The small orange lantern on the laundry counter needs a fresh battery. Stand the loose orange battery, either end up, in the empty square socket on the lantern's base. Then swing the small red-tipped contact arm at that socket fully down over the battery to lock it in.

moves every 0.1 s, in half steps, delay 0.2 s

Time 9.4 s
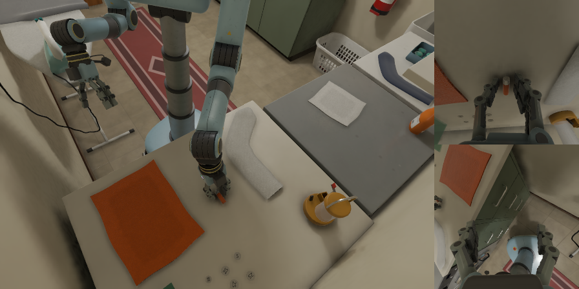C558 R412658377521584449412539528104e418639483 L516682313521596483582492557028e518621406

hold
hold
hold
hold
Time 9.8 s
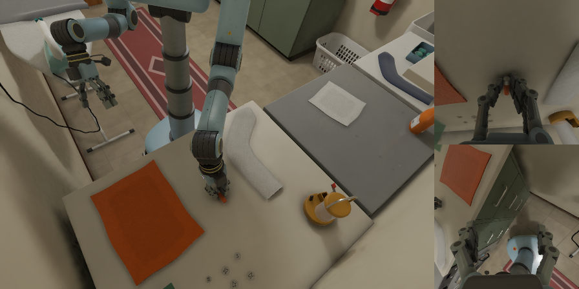C558 R412658377521584449412539528104e418639483 L516682313521596484582492557013e518621406

L500486498
L500478498496500500500
L500466498
L500456500
L500454502498500500500
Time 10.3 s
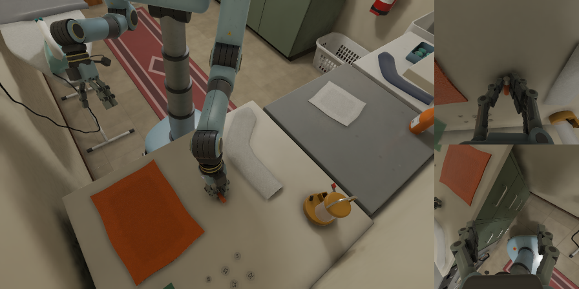C558 R412658377521584449412539528104e418639483 L516682313521596483582492557013e518622406

L500458502
L500470500
hold
hold
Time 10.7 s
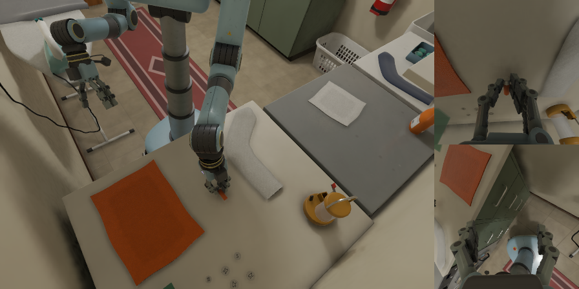C558 R412658377521584449412539528104e418639483 L516674313521596483582492557013e518622406

L502498504
hold
L506492506502504496500
L514482505503510490500
L532472504509524480500
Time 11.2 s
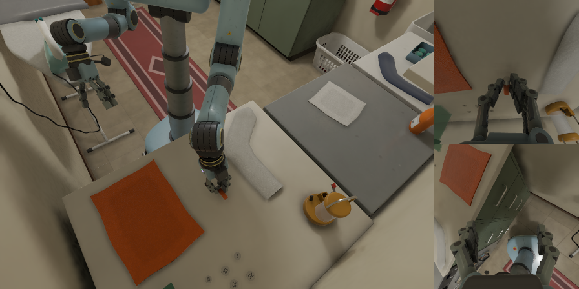C558 R412658377521584449412539528104e418639483 L516673313521596483582493557013e518622406

L554470505514538469500
L576472506522550459500
R502502504 L591476509525558449500
L599478511531560444500
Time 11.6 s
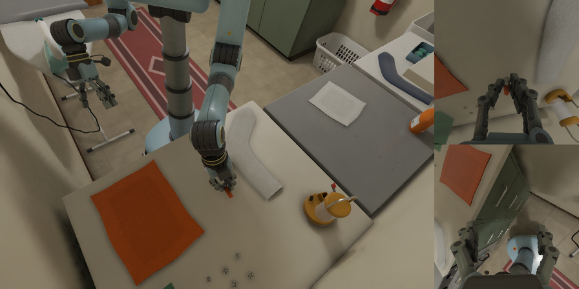C558 R412658377521584449412539528104e418639483 L522669313530594485588479543013e518621405

L603482513535560442500
L603482515539558442500
L601486517543556442500
L597484515545552440500
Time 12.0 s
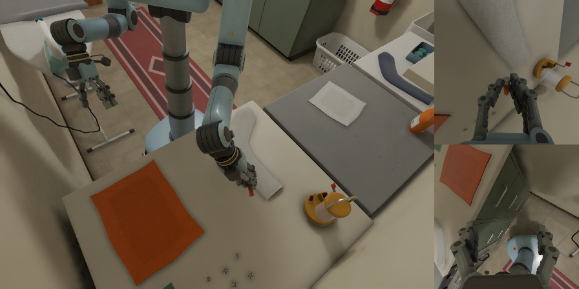C558 R412658377521584449412539528104e418639483 L540665315556582487582443498013e521622406

L593484515547550440500
L585484516549548441500
L581484516551546441500
L577484514553542439500
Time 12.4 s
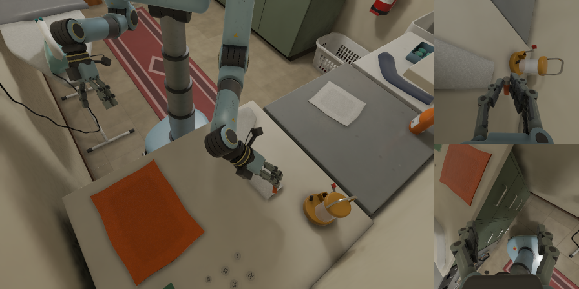C558 R412658377521584449412539528104e418639483 L559662317579559483546425452013e525625410

L571486510555540439500
L562490507557538439500
L556496507557538441500
L552500505553534445500
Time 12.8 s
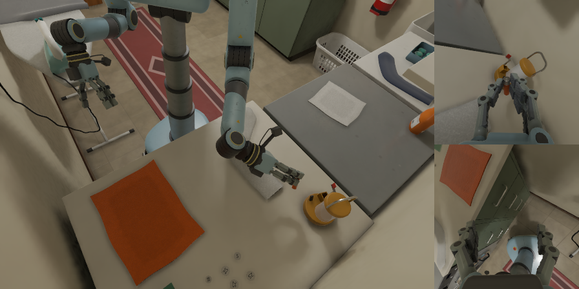C558 R412658377521584449412539528104e418639483 L575659318591532474498441419013e531629416

L548508502546530452500
L542510498534522464500
L534512498521512479500
L524506501510504491500
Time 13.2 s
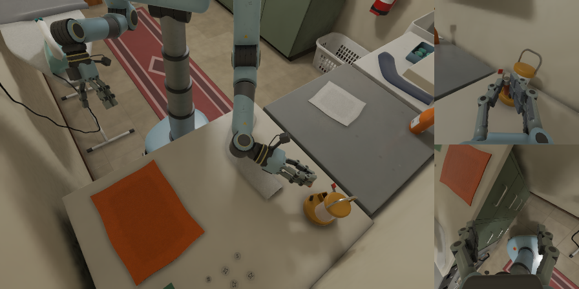C558 R412658377521584449412539528104e418639483 L585659318591508459461482410013e538631422

L510502503504502498500
hold
hold
hold
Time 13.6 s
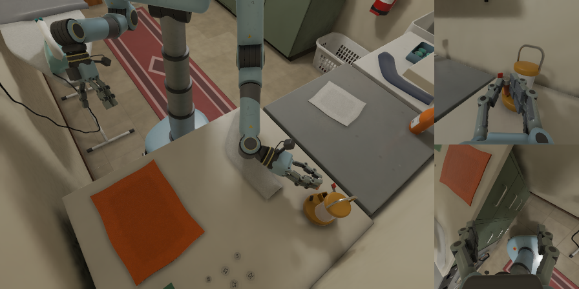C558 R412658377521584449412539528104e418639483 L590661316589504454455495411013e541630422

hold
hold
L500496506
L500494504
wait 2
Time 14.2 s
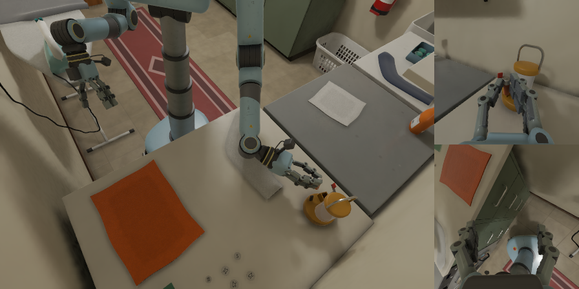C558 R412658377521584449412539528104e418639483 L590661316589504454454495411013e541631422

hold
L514502501498502498500
L526506495498504496500
L532506492498504496500
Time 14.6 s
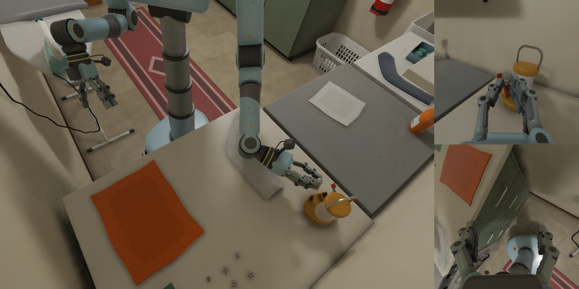C558 R412658377521584449412539528104e418639483 L590661316589504454454495411013e541630422

L528504493
L524502495
L520500499
L514498503
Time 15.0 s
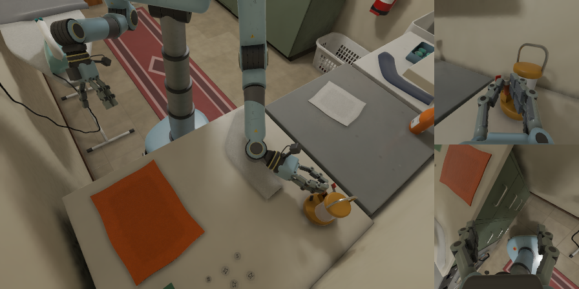C558 R412658377521584449412539528104e418639483 L595663313588502452452495412013e543628419

hold
hold
hold
hold
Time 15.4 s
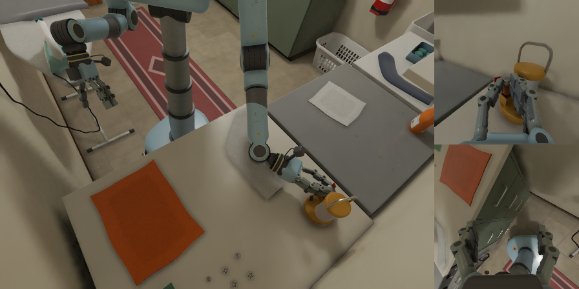C558 R412658377521584449412539528104e418639483 L597663312588502452452495412013e543627416

L501494510500502502500
L501496510
L501498510
L503502510502500502500
L502502508504500504500
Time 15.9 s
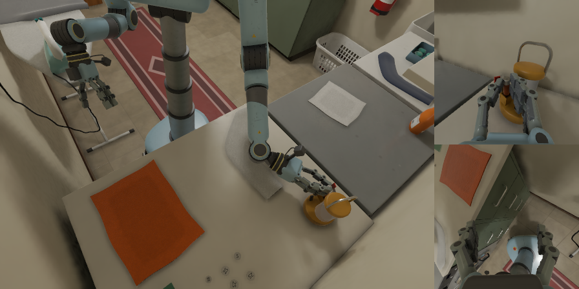C558 R412658377521584449412539528104e418639483 L597664312587503451451495413013e544627417

L504502508504500506500
L502502508506500506500
L502502508506500504500
L502502508506500504500
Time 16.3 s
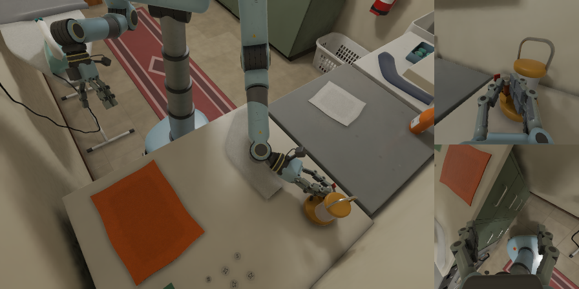C558 R412658377521584449412539528104e418639483 L597665311587507451451496413013e544627417

L502502508504500504500
L502502508504500504500
hold
hold
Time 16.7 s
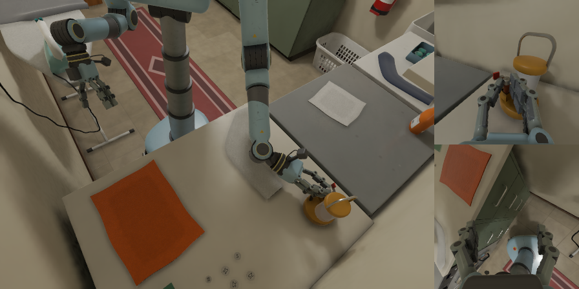C558 R412658377521584449412539528104e418639483 L598666311586511451451498413013e545627417

hold
L503494510500500500510
L503494510500500500505
hold
hold
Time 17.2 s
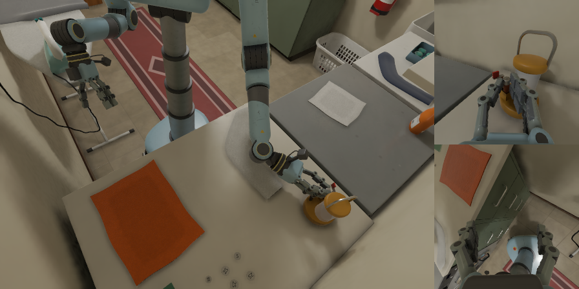C558 R412658377521584449412539528104e418639483 L598667311586513451451498413014e545627417

hold
L491492514
L479490521500498500509
L475490519
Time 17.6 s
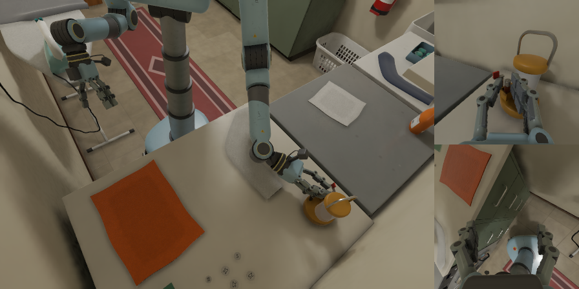C558 R412658377521584449412539528104e418639483 L598667311586513451450499413018e545627417

L481492513500500502528
L490492503
L496494498502500504527
L496492492502500504500
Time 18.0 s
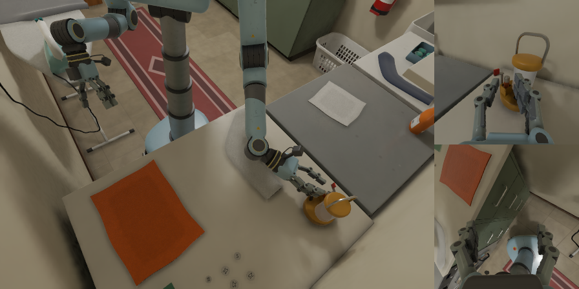C558 R412658377521584449412539528104e418639483 L593666313586513451451499413038e543629421

L494494492504502506531
L496494494504502506500
L498494496504502506521
L502492494502502504500
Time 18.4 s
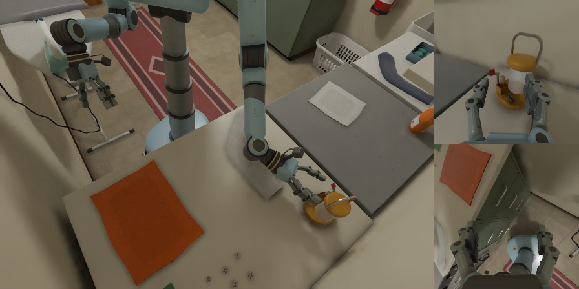C558 R412658377521584449412539528104e418639483 L592665311585517450450499413075e543629419

L506490494504502506515
L514484495504502508500
L520482497504502508500
L516488501
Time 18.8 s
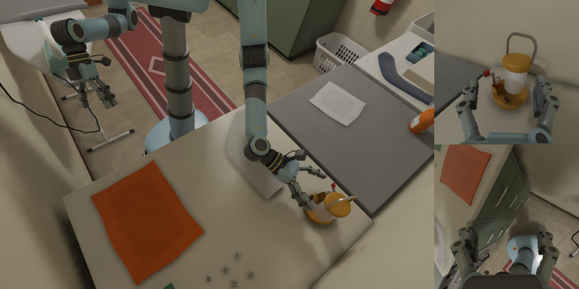C558 R412658377521584449412539528104e418639483 L591664308584522450448500414102e544628418

L508494504502500502500
hold
hold
L502496508
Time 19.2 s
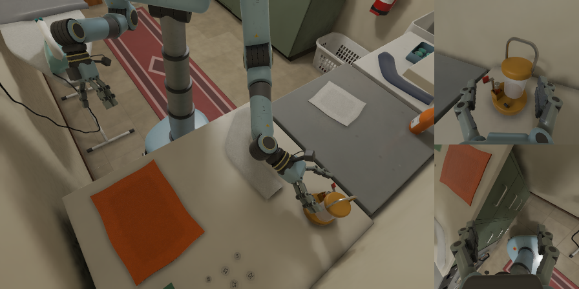C558 R412658377521584449412539528104e418639483 L594662307582526449447500415104e546627418

L508496504
L518496497
L526496493498498498500
L526496493
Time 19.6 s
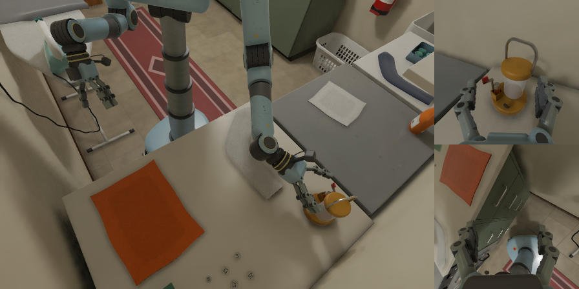C558 R412658377521584449412539528104e418639483 L594662306582526449447500415104e546627418

L524496495
L524494497
L518492499500500500495
L506492502
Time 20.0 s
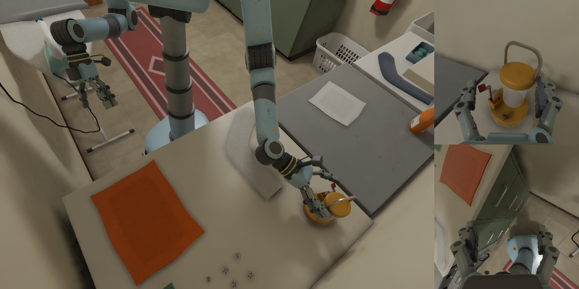C558 R412658377521584449412539528104e418639483 L599662303583525450448500415104e547624413

L496494504500500500489
L492492506
L492492506498500500491
L492492504
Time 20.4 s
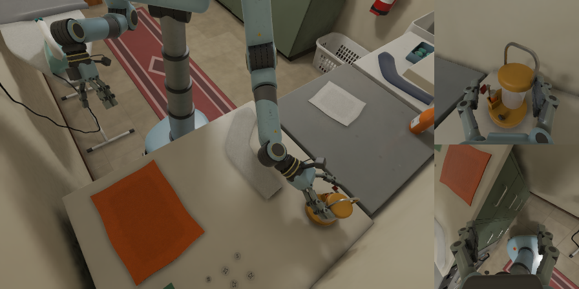C558 R412658377521584449412539528104e418639483 L600662301582526450448500415093e547623411

L492492506498498500492
L492492506
L494492506
hold
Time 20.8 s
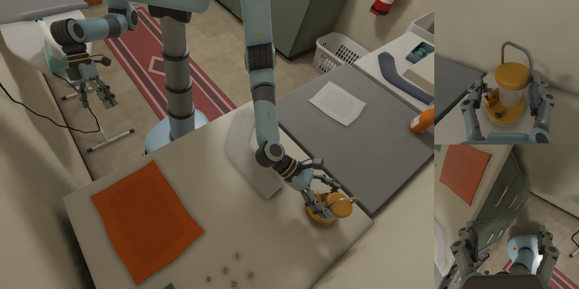C558 R412658377521584449412539528104e418639483 L598662301583526450448500415085e546623411

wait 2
L498492508498500500493
hold
L498492508498500500493
hold
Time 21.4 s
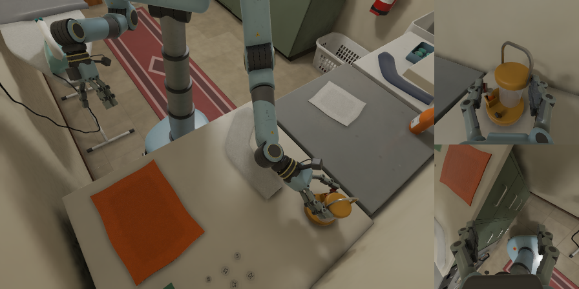C558 R412658377521584449412539528104e418639483 L597662301583526450448500414085e546623410

hold
L505492510496500500492
hold
hold
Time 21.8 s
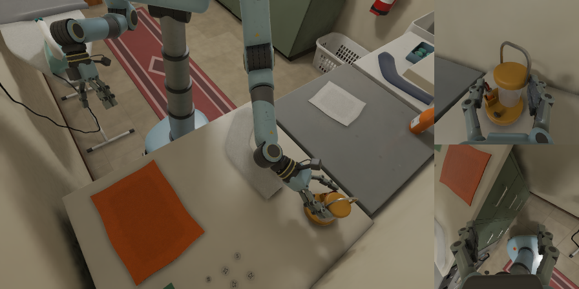C558 R412658377521584449412539528104e418639483 L597662300583526450448501415081e545623410

L502494508498498502504
hold
hold
hold
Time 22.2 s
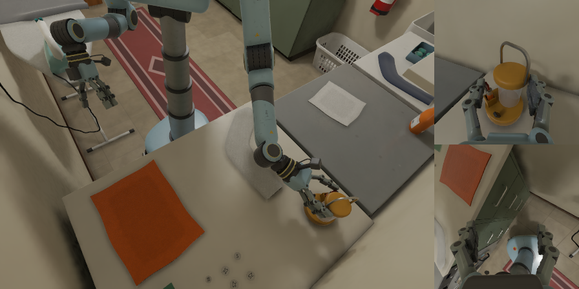C558 R412658377521584449412539528104e418639483 L597662301583525450448501415079e545623411

hold
L502490508498500500500
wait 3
L502490508498500500515
hold
hold
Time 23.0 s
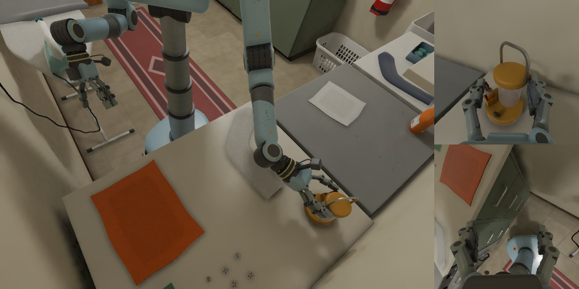C558 R412658377521584449412539528104e418639483 L597662301583525450448501415079e545623410

hold
hold
hold
L497492510498498500505
L487494519
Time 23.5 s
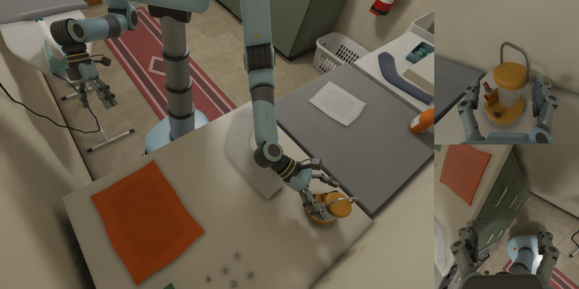C558 R412658377521584449412539528104e418639483 L597662301583526450448501415094e546623411

L473490525498500502507
L462478532498500502500
L456466534498498504500
L454458534502498506500
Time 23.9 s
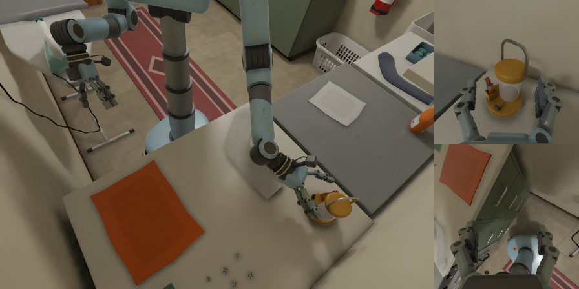C558 R412658377521584449412539528104e418639483 L593661303582526450448500415104e545625413

L460456532502500506500
L471460526502500506500
L483474519
hold
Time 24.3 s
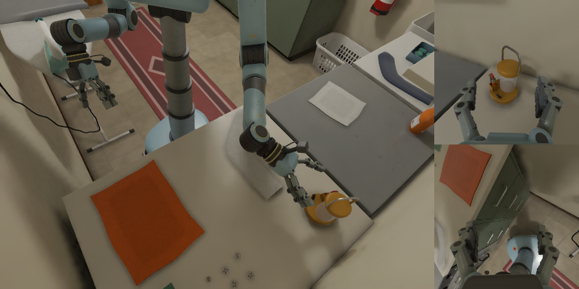C558 R412658377521584449412539528104e418639483 L583653309581530450447499415104e544629421

L500498506
hold
hold
hold
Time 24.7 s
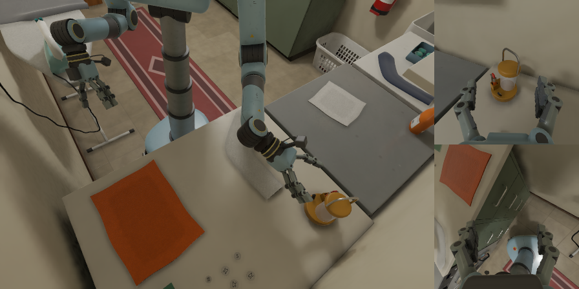C558 R412658377521584449412539528104e418639483 L582651310581531450448499415104e543630423

hold
L502500506
hold
hold
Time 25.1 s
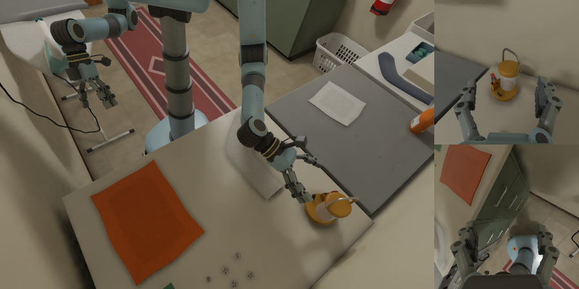C558 R412658377521584449412539528104e418639483 L582651310581531450448499415104e543630423

L504498506
hold
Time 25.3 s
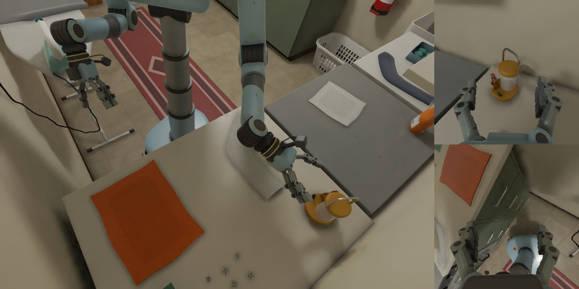C558 R412658377521584449412539528104e418639483 L582651310581531450448499415104e543630423

hold
hold
hold
hold
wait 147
done
